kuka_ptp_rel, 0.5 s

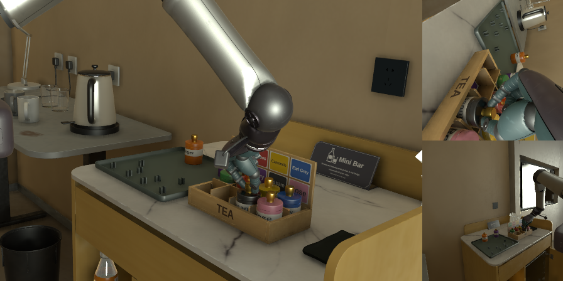R joints 24 62 -26 83 -105 -76 -6, 541 -229 84, 50 1 -86, 1 100 2, 6, tips 16 33 124, 16 64 125, 6 44 70, -10 40 62, -21 38 54. Torso joints 732. Base. Camera -142 -871 417, 65 72 -25, 75 -66 5

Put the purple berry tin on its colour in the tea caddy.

PTP_REL {A1 -6.94, A2 -7.57, A3 0.32, A4 8.01, A5 1.07, A6 3.65, A7 2.43}
GRIP(23.5)
SET_thumb({thumb_x 0.1, thumb_y -12.4, thumb_z 0.2})
SET_index({index_x 0.1, index_y 9.0, index_z 0.1})
SET_middle({middle_x 0.1, middle_y 0.0, middle_z 4.1})
SET_ring({ring_x 0.2, ring_y -0.1, ring_z 1.6})
SET_little({little_x -1.0, little_y 1.0, little_z 4.0})
